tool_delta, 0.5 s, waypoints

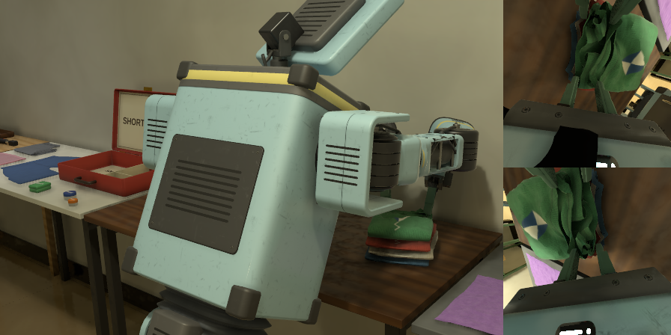R 451 541 1504, -29 88 -37, 27 45 85, 32. L 349 531 1545, -4 88 -47, -35 -45 -82, 32. Base. Camera 1408, -1 26 97, 100 5 0

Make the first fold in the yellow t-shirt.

R502520481479500499503 L502482482522500502503 B500500500
